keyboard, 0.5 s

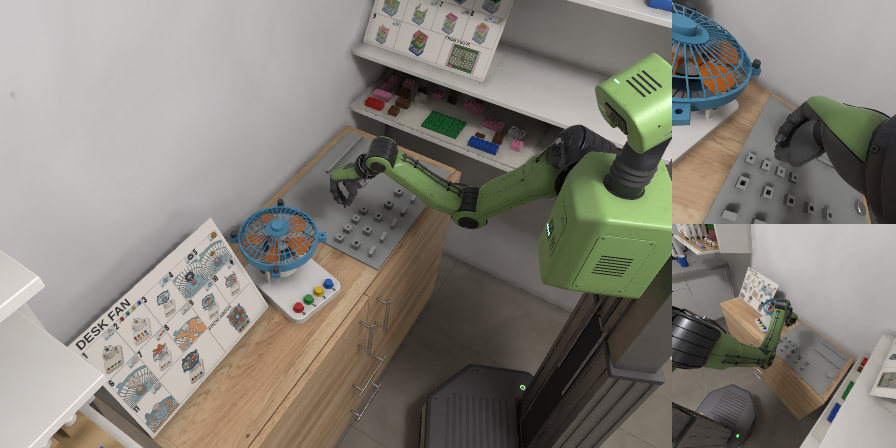R 33 1071 1051, 4 100 -4, -79 6 61, 7, tips 15 37 124, 24 58 125, 7 59 125, -10 42 56. Base. Camera 2041, 1 74 67, 100 -1 0

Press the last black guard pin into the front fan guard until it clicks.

> a46 r45 s99 i1 q24 j2 x7 ring -1 1 -1
